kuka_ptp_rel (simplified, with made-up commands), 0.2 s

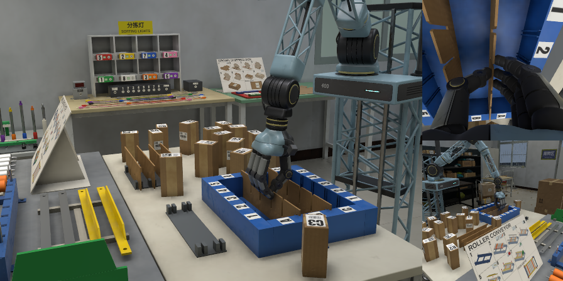R joints -22 49 -6 105 3 21 32, 706 175 95, 10 -4 -99, 95 -29 11, 0, tips 0 -12 175, 30 9 177, 0 9 177, -30 9 178. Torso joints 586. Camera 1575 1032 548, -59 -77 -25, -79 61 -2

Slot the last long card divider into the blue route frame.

SET_thumb({thumb_x 0.0, thumb_y -23.4, thumb_z 11.9})
SET_index({index_x 0.0, index_y 11.9, index_z 4.7})
SET_middle({middle_x 0.0, middle_y 11.7, middle_z 4.7})
SET_ring({ring_x 0.0, ring_y 12.8, ring_z 5.1})
